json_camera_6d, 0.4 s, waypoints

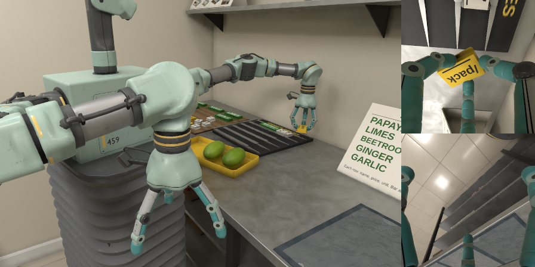R -44 160 516, 0 93 36, 71 -26 66, 142, tips 0 -82 147, 71 41 147, -71 41 147. L 455 -35 1277, 0 93 36, 41 -33 85, 36, tips 0 25 146, 24 -13 146, -23 -13 146. Base. Camera 523, 0 -93 -36
{"right": {"position": [-0.044, 0.160, 0.516], "rotation": [-0.707, -0.252, 0.661, 0.707, -0.256, 0.659], "gripper": 0.142, "thumb": [0.000, -0.082, 0.147], "index": [0.071, 0.041, 0.147], "middle": [-0.071, 0.041, 0.147]}, "left": {"position": [0.455, -0.035, 1.277], "rotation": [-0.911, -0.150, 0.385, 0.413, -0.327, 0.850], "gripper": 0.036, "thumb": [0.000, 0.025, 0.146], "index": [0.024, -0.013, 0.146], "middle": [-0.023, -0.013, 0.146]}, "base": [0.000, 0.000, 0.000]}

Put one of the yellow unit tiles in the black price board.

{"right": {"position": [-0.043, 0.162, 0.515], "rotation": [-0.707, -0.253, 0.660, 0.707, -0.256, 0.659], "gripper": 0.142, "thumb": [0.000, -0.082, 0.147], "index": [0.071, 0.041, 0.147], "middle": [-0.071, 0.041, 0.147]}, "left": {"position": [0.467, -0.027, 1.273], "rotation": [-1.000, 0.010, -0.005, -0.008, -0.359, 0.933], "gripper": 0.022, "thumb": [0.000, 0.019, 0.144], "index": [0.011, -0.009, 0.141], "middle": [-0.010, -0.008, 0.141]}, "base": [0.000, 0.000, 0.000]}
